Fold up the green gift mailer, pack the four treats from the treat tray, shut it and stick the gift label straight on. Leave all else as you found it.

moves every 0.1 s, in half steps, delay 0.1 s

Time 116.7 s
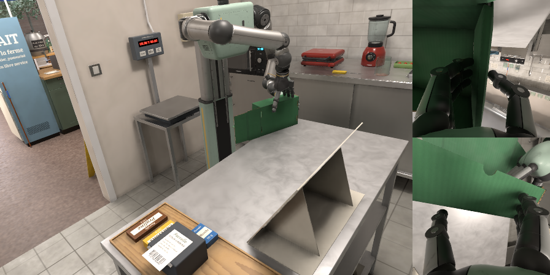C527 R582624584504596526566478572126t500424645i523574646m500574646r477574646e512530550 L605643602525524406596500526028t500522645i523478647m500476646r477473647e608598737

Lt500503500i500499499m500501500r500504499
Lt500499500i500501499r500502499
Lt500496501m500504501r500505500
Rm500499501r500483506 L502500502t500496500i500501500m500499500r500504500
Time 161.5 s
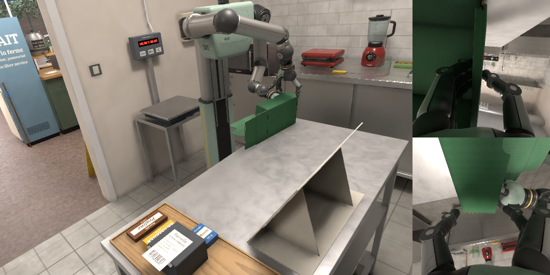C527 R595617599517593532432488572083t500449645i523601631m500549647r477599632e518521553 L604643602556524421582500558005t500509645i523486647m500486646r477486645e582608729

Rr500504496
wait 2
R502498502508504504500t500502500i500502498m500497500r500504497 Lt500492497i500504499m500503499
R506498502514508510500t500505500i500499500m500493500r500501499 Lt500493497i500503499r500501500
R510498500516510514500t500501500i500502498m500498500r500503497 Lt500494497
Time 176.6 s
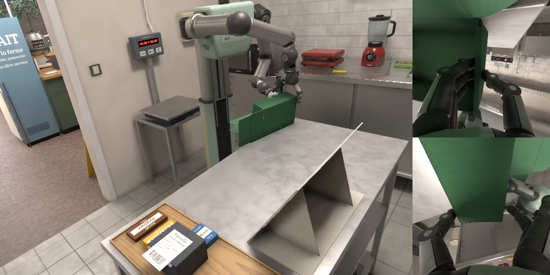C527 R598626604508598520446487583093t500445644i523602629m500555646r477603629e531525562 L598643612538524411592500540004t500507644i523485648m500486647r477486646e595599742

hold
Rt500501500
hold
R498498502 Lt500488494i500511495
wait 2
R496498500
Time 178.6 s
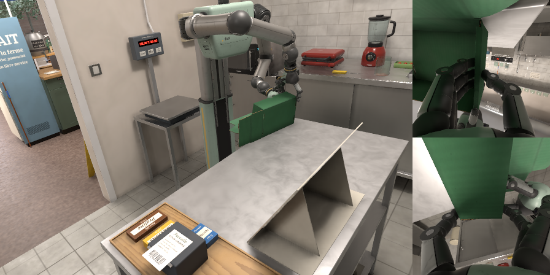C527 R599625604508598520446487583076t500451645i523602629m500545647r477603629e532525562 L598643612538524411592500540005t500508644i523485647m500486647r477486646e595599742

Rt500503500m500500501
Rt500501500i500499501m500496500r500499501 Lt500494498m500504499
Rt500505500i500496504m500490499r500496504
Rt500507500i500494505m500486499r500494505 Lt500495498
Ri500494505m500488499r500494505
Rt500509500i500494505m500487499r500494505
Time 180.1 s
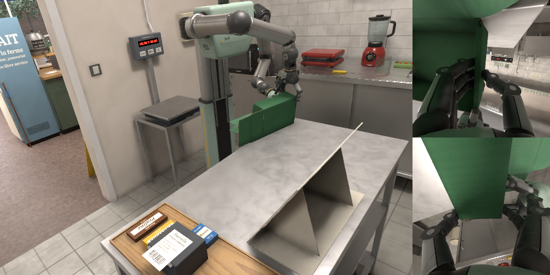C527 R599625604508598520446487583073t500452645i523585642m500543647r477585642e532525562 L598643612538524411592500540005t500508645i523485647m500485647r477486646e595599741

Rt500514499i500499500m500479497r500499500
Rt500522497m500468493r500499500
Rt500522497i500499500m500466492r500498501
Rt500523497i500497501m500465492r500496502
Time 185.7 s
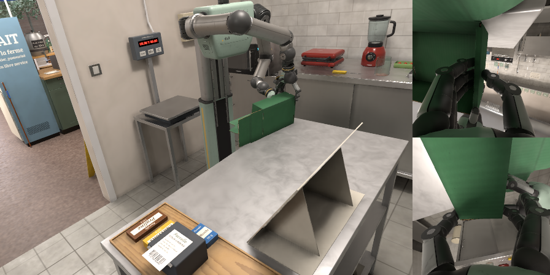C527 R598625606511598515446493584070t500454645i523578645m500542646r477578645e532524562 L597644613538524411592500540006t500509645i523484648m500485647r477484646e594599742

R494500504498498498500
hold
hold
Lt500497499i500507498m500504498
Lt500493497i500509497m500506497r500503499
Lt500489495i500511496m500508497r500505498
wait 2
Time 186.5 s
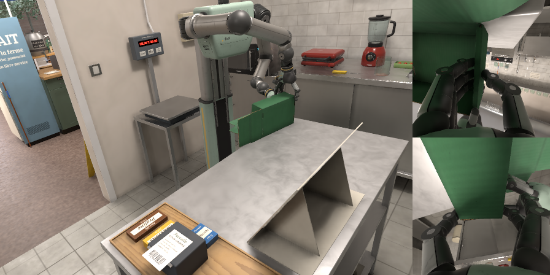C527 R598626607512598514446494584071t500454645i523578645m500542646r477578645e532524562 L597644613538525411592500540005t500508644i523485648m500485647r477486646e594598742

Rt500516498m500475496 Lm500509497
Rt500501500m500500501
Rt500499500m500501500
hold
R496500500
R494500500t500495501i500524485m500494500r500524485
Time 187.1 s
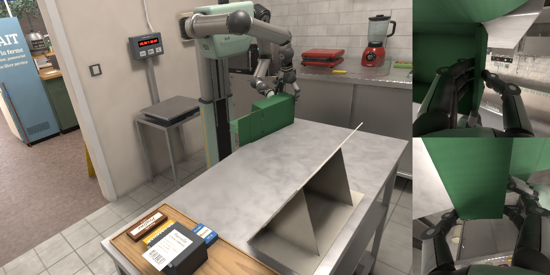C527 R598626607512598515446494584075t500452645i523578645m500545646r477578645e531524562 L597644613538525411592500540004t500508644i523485648m500486647r477486646e594598742

R492498498t500501501i500520488m500485499r500520488
R494498498t500510500i500510494m500475496r500510494
Rt500517499i500494504m500472495r500496503
Rt500515500i500493504m500479497r500493505
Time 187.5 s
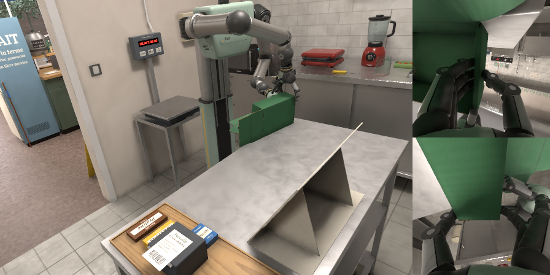C527 R597626607512598515446494584073t500449646i523593636m500540646r477594636e531524561 L597644613538524411592500540004t500508644i523485648m500486647r477486646e594599742

Rt500509499i500493504m500485498r500493504
Rt500505500i500493504m500491500r500494504
Rt500502500i500494503m500494500r500493504
Rt500501500i500499501m500497500r500498501
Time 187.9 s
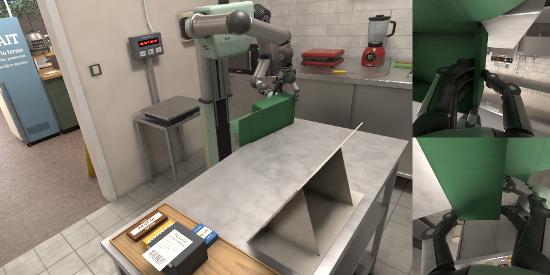C527 R597626607512598515446494584074t500449645i523584642m500541647r477586641e531524561 L597644613538525411592500540004t500508644i523485648m500486647r477486646e594599742

Rt500501500i500504498m500499499r500503498
Rt500500501
Rt500499500m500499500
Ri500501499m500499500
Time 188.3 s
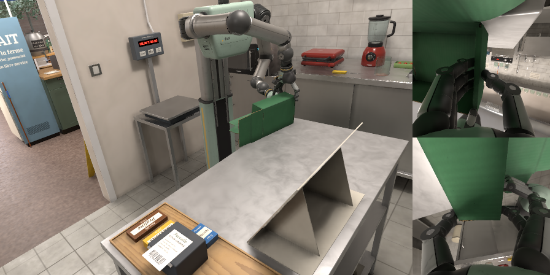C527 R597626606512598515446494584077t500449646i523587640m500543646r477588640e531524561 L597644613538525411592500540004t500508644i523485647m500486647r477486646e594599742

Rt500499500m500500501
Rt500495500i500501499m500504500r500501499 Li500512495r500503499
Rt500493500i500508495m500511500r500507495
Rt500495500i500511493m500512500r500510493
Rt500498499i500511492m500507500r500510492
Rt500501499i500507494m500501500r500507494
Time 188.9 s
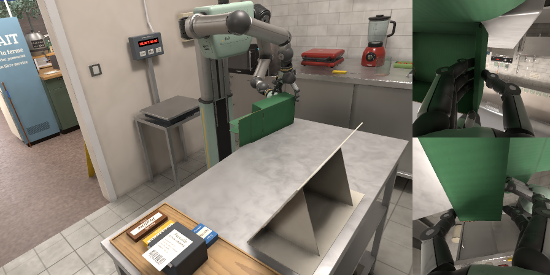C527 R597626606512598514446494584091t500443646i523594636m500552647r477594636e531524561 L597644613538525411592500540004t500508644i523485647m500486647r477486646e594598742

Rt500502500i500505496r500505496
Rt500502500
R496498500
hold
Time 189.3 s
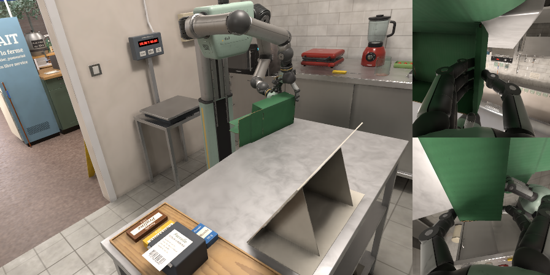C527 R597626606512598514445494584091t500445645i523603629m500553647r477603629e531524561 L597644613538525411592500540004t500508644i523485647m500486647r477486646e594598742

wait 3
Rt500502500m500497500
Rt500504500m500495500
hold
Rt500503500m500495500
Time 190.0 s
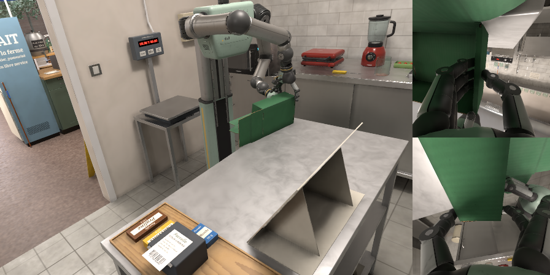C527 R597626606512598514445494584084t500448645i523603629m500550647r477603629e531524561 L597644613538525411592500540004t500508644i523485647m500486647r477486646e594598742

Rt500503500m500495500
Rm500495500
Rt500503500m500495500
Rt500504500m500495500
Rt500499500m500499500 Lr500502500
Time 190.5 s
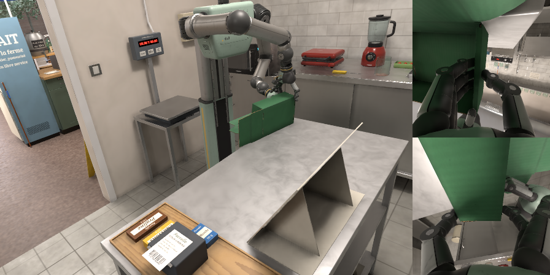C527 R597626606512598514445494584077t500450645i523602629m500544647r477602629e531524561 L597644613538525411592500540004t500508644i523485647m500486647r477486646e594598742

Rt500504500i500499501m500493500r500499501
Rt500508500i500496504m500486499r500496503
Rt500512500i500492506m500482498r500493506
Ri500493506r500494505
Rt500514499i500494505m500482497r500494505
Ri500493505r500494505
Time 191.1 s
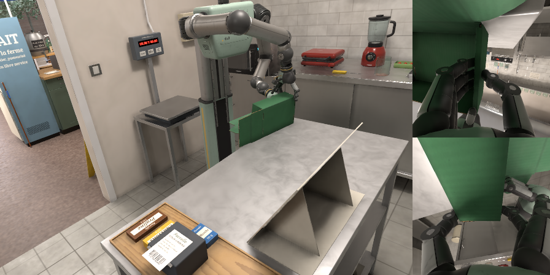C527 R597626606512598514445494584074t500451645i523595635m500542647r477596635e531524561 L597644613538524411592500540004t500508644i523485647m500486647r477486646e594598742

Rr500494504
Rt500512500r500495503
Ri500495503m500481498r500496502
Ri500495503r500495503
Ri500495503r500494504
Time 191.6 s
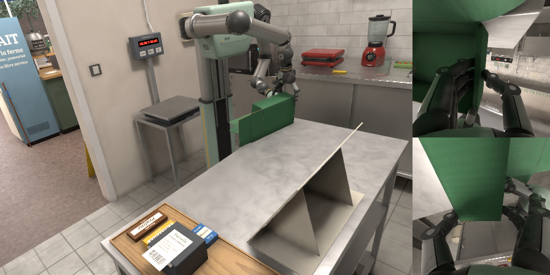C527 R597626606512598514445494584074t500451645i523588641m500543647r477588640e531524561 L597644613538524411592500540004t500508644i523485647m500486647r477486646e594598742

hold
hold
Ri500498501r500500499
R498498502
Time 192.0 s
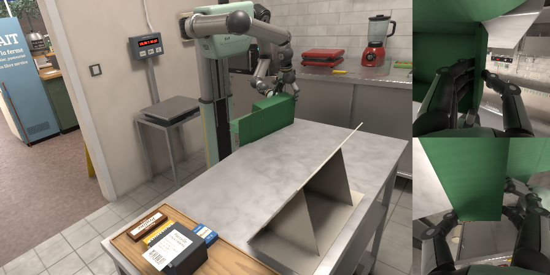C527 R597626606512598514445494584074t500451645i523584643m500543647r477583643e531524561 L597644613538524411592500540004t500508644i523485647m500486647r477486646e594598742

Rr500501499
Ri500498501r500496502
hold
hold
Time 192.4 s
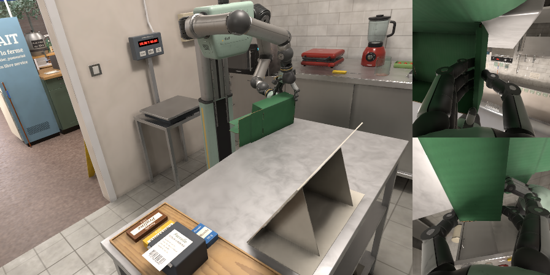C527 R597626606512598514445494584074t500451645i523582643m500542647r477583643e531524561 L597644613538524411592500540004t500508645i523485647m500486647r477486646e594598742

Lt500492496i500510496m500507497r500501499
Lt500493497
Li500509497m500506498r500500499
Lt500494497i500509496r500499500
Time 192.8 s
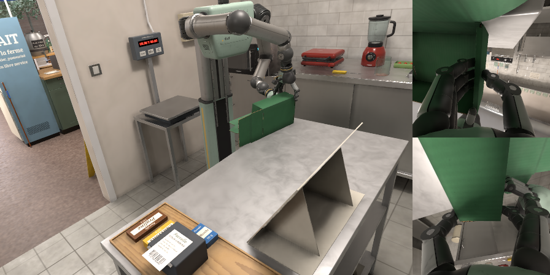C527 R597626606512598514445494584074t500451645i523581644m500542647r477579645e531524561 L597644613538524411592500540005t500508645i523485647m500486647r477486646e594598742

Lt500494498
Li500508497m500505498r500502500
R498498500t500515499m500478497r500499500 Lt500494498
Rt500523497m500468493
Rm500467493 Lr500501500
Rt500524497
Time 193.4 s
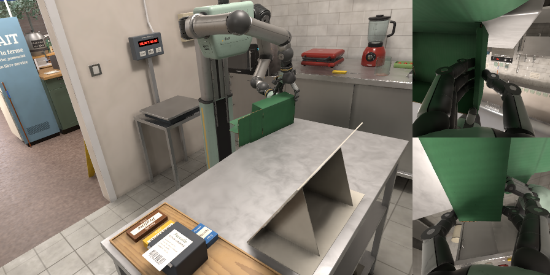C527 R597626606511598515445494584072t500452645i523581644m500542647r477578645e531524561 L597644613538524411592500540005t500509645i523485647m500486647r477486646e594598742

Rt500523497m500467492 Lt500494498
Rm500476493 Lm500504499
Rt500519497m500484496 Lm500503499
Rt500520497i500499500m500486498r500499500
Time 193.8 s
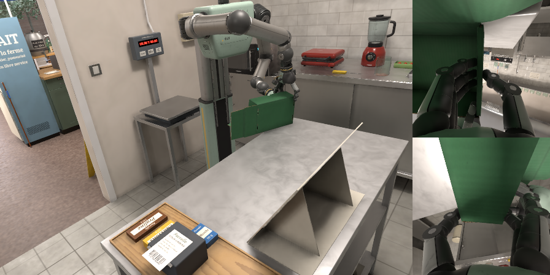C527 R597626606512598514446495584052t500456645i523581644m500526643r477578645e531524561 L597644613538525411592500540005t500510645i523486647m500487646r477487646e594598742

hold
Rt500518497i500499500m500487498 Lt500491496m500504499r500501499
R500498504t500516498i500498501m500488498 L498498496t500487494i500510496m500506498r500503498
R504498500502496500500 L500498494500498498500t500485492i500511495m500507497r500504498
R506498498502494500500t500514498i500498501m500490498 L504498490498496498500i500511496m500507498
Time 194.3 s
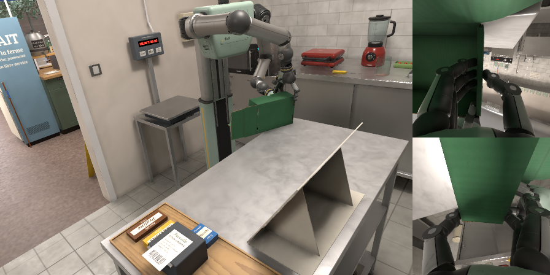C527 R597626606512598514445495584053t500457645i523579645m500527644r477577645e531524561 L598644613539525411592500540004t500509645i523486647m500487646r477488645e594599742

R508498494500494500500t500515498m500490499 L506498486498494500500t500485493
R512498492500494500500t500514498m500491499 L506498486500492500500
R514498492502492500500 L508498484500492500500
R514498492502492500500 L510498484500492498500
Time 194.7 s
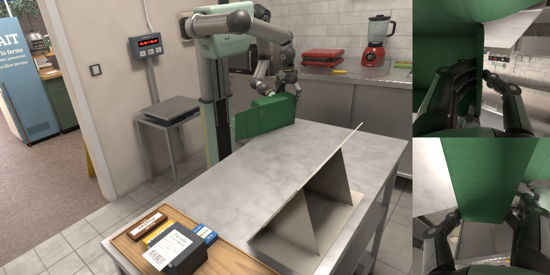C527 R599626604511598514442495581053t500457645i523578645m500528644r477577645e532524562 L599644611543524413590500544004t500509645i523486646m500487646r477488645e592600740

R514498490500492500500 L510498482500492498500
R514498490500492500500m500491499 L510498484500492500500
R514498492500492500500 L510498484500492500500
R512498492500492500500t500513499 L508498486500494498500
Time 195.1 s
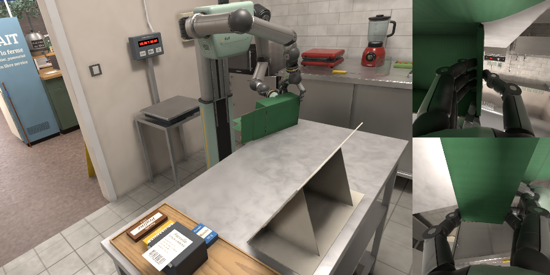C527 R603626601510598515437495577053t500457645i523578645m500528645r477577645e534523564 L603644608548524416587501550004t500509645i523486646m500487646r477488645e588604736

R510498494502492500500 L506498486500494498500
R506498496t500521497m500483497 L504498488
R504498498500496500500 L502498490500496500500
hold
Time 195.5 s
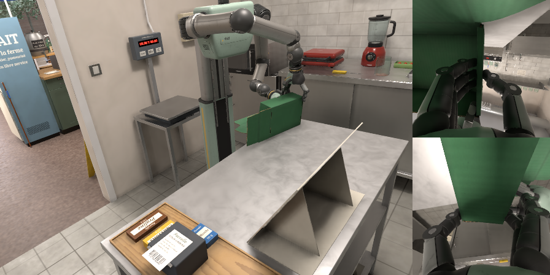C527 R605626599510598516434495574053t500457645i523578645m500528645r477577645e535523565 L604644606552524418585500553004t500509645i523486646m500487646r477488645e586605734

hold
hold
R498498500500500500500
hold
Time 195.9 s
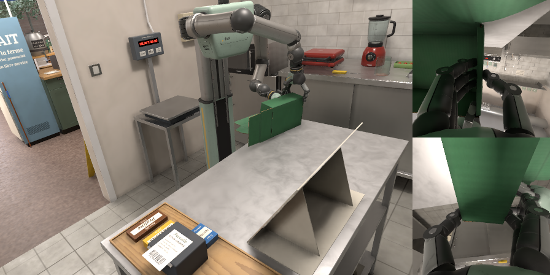C527 R606626598510598515432495574053t500458645i523578645m500528645r477577645e535523565 L605644606553524418584501554004t500509645i523486646m500487646r477488645e586605734

hold
L498498498
Rt500517497m500484497
Rt500508499m500492499
R496498504t500499500m500500501
hold
Rm500501500
Rt500501500m500501500
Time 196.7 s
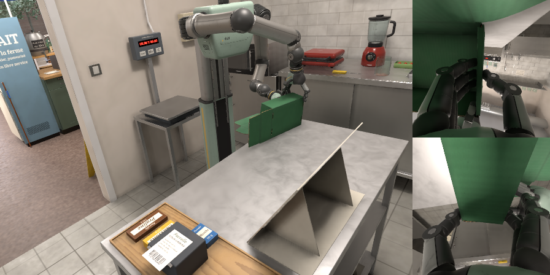C527 R606626598510598515432495573056t500455645i523578645m500529646r477577645e535523565 L605644606553524418584500554004t500509645i523486646m500487646r477488645e586605734

Rt500499500i500503499m500503500r500503499
Rt500495500i500507496m500508500r500507497
Rt500490500i500514492m500518501r500516492
Rt500488499i500514492m500524500r500516490
